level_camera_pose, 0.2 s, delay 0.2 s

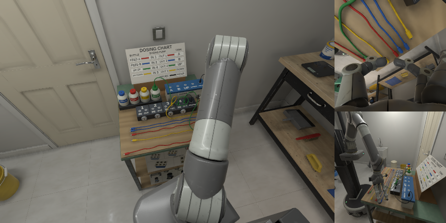R 289 823 659, 18 98 1, 48 -10 87, 15, tips 0 -20 158, 30 124 157, 0 18 160, -30 125 157. Base. Head -28 50. Camera 1666, 0 77 64, 100 0 0
R572706415518598501548490587015t500500500i500500500m500500500r500500500 B500500500 E500500

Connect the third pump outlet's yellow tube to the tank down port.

R568709432511599505537491593015
